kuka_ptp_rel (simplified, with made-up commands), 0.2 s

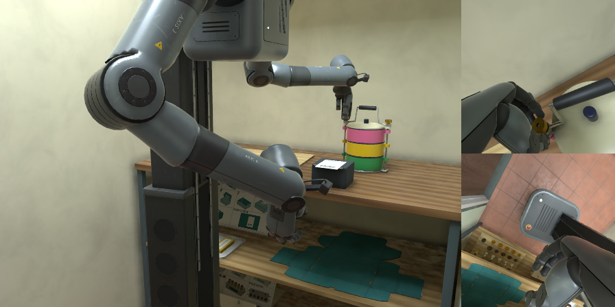R joints -14 45 -51 106 -128 42 -45, 189 -6 886, 14 92 -36, -29 -31 -91, 35, tips 17 21 124, 26 72 125, 6 73 124, -15 73 121. L joints -27 40 35 91 16 -71 64, 220 765 1046, 1 -2 -100, 3 -100 2, 24, tips 17 -27 123, 25 -68 124, 6 -67 124, -13 -42 57. Torso joints 883. Base. Camera 356 -883 1244, -35 91 -21, 93 36 -1

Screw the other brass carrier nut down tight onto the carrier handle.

R: PTP_REL {A1 -0.06, A2 0.03, A3 0.00, A4 0.08, A5 -0.07, A6 -0.02, A7 0.04}
R: GRIP(34.6)
L: PTP_REL {A1 9.70, A2 0.63, A3 -1.84, A4 -7.29, A5 -8.21, A6 -14.59, A7 18.63}
L: GRIP(24.1)
L: SET_ring({ring_x -0.2, ring_y 0.3, ring_z 2.8})
